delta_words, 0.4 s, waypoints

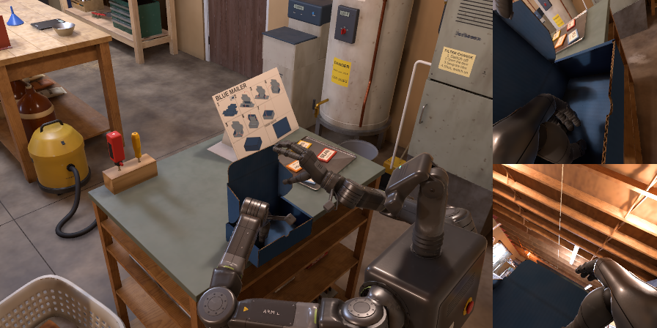R 121 761 1139, -84 31 45, -28 -95 15, 96, tips 15 -12 123, 21 106 124, 4 107 125, -13 107 121, -28 105 102. L 70 997 1063, 0 100 0, -19 0 -98, 23, tips 15 -29 124, 21 -66 125, 4 -66 125, -13 -67 122, -28 -69 109. Base. Camera 1874, 1 55 83, 100 -2 0

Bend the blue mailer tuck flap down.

R left 28 down 3 away 31 tipaway 2 ccw 1 tipleft 4t500501500i500500500m500500500r500500500l500499500 L left 1 down 13 near 4 tipnear 1 open 8t498508501i501499501m500500500l500500500 B500500500
